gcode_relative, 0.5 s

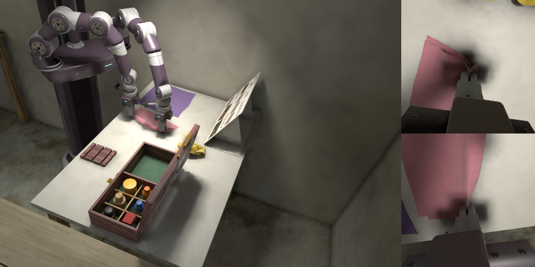R 326 88 34, 0 1 -100, 46 -89 0, 2. L 520 150 34, 1 0 -100, 45 -89 0, 3. Base. Camera 1464 -592 1060, -51 56 -66, 67 74 11

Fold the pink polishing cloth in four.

T1 G91 G1 X-0.3 Y0.0 Z-0.5 A0.0 B0.0 C0.0 S42.1
T2 G91 G1 X0.7 Y-0.9 Z-0.3 A0.0 B0.0 C0.0 S42.9
